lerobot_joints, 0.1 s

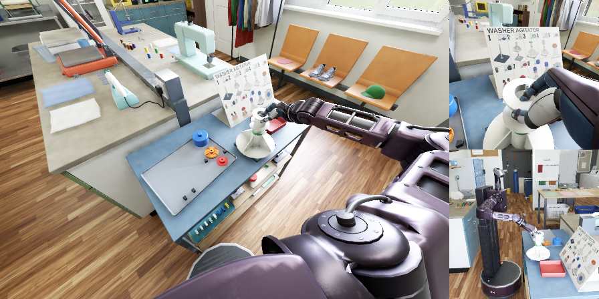R joints 41 85 -53 107 59 -30 76, 515 -356 1015, 34 48 -81, 87 -48 8, 5, tips 14 27 104, 13 52 105, 5 38 53, -9 36 47, -18 35 43. Torso joints 706. Base. Head -22 51. Camera 121 -32 1421, 58 -23 -78, -37 -93 0
{"j1.pos": 41.3, "j2.pos": 85.0, "j3.pos": -52.6, "j4.pos": 107.1, "j5.pos": 59.0, "j6.pos": -30.1, "j7.pos": 76.4, "grip.pos": 7, "thumb_x.pos": 13.9, "thumb_y.pos": 26.7, "thumb_z.pos": 104.0, "index_x.pos": 12.9, "index_y.pos": 51.7, "index_z.pos": 105.3, "middle_x.pos": 5.4, "middle_y.pos": 37.5, "middle_z.pos": 52.7, "ring_x.pos": -8.7, "ring_y.pos": 35.7, "ring_z.pos": 47.1, "little_x.pos": -18.3, "little_y.pos": 34.7, "little_z.pos": 42.7, "t1.pos": 706.3, "forward.pos": 0.0, "left.pos": 0.0, "turn_left.pos": 0.0, "pan.pos": -21.5, "tilt.pos": 51.5}

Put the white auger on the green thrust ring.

{"j1.pos": 40.8, "j2.pos": 84.7, "j3.pos": -52.8, "j4.pos": 106.9, "j5.pos": 57.8, "j6.pos": -29.7, "j7.pos": 77.1, "grip.pos": 0, "thumb_x.pos": 16.3, "thumb_y.pos": 54.2, "thumb_z.pos": 92.0, "index_x.pos": 19.0, "index_y.pos": 23.6, "index_z.pos": 91.2, "middle_x.pos": 5.4, "middle_y.pos": 37.6, "middle_z.pos": 52.6, "ring_x.pos": -9.0, "ring_y.pos": 35.2, "ring_z.pos": 46.9, "little_x.pos": -17.9, "little_y.pos": 34.7, "little_z.pos": 42.6, "t1.pos": 706.4, "forward.pos": 0.0, "left.pos": 0.1, "turn_left.pos": 0.0, "pan.pos": -21.5, "tilt.pos": 51.5}
